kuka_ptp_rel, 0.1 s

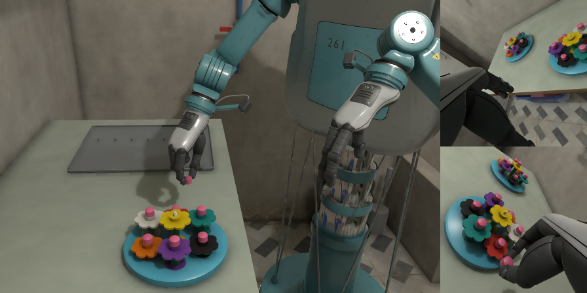R joints 29 29 -40 111 16 -79 37, 482 -155 881, 0 -1 -100, 99 15 0, 4, tips 15 34 124, 16 61 125, 7 44 63. L joints 38 29 -47 139 17 -113 58, 388 132 991, 0 0 -100, -100 0 0, 96, tips 15 12 123, 21 -106 124, 4 -106 125. Torso joints 352. Base. Camera 931 357 1290, -65 -61 -44, -69 72 2

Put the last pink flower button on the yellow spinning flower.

R: PTP_REL {A1 3.75, A2 -2.36, A3 -0.95, A4 -5.10, A5 2.61, A6 1.54, A7 -4.12}
R: GRIP(0.0)
